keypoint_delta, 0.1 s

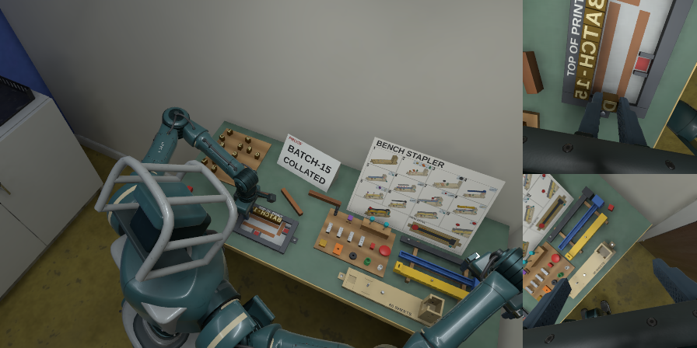R 512 819 274, 25 96 14, 48 1 -88, 110. L -41 1148 659, 0 100 0, -44 0 -90, 21. Base. Camera 1203, 1 81 59, 100 -1 0

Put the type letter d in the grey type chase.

R500500500 L499512501509500519491500481 B500500500
